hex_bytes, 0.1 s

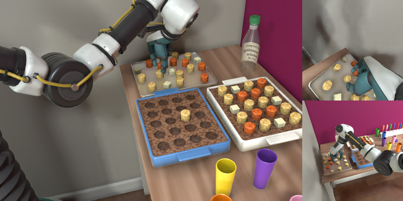R -11 440 733, 0 100 0, -47 0 88, 20, tips 15 22 124, 15 72 125, 7 44 74, -10 41 66, -21 39 59. Base. Camera 487, -5 61 79, 100 8 0

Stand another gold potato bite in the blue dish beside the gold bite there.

7FF7F5842800800800CA6800800800800800800800800800800800800800800800800800800
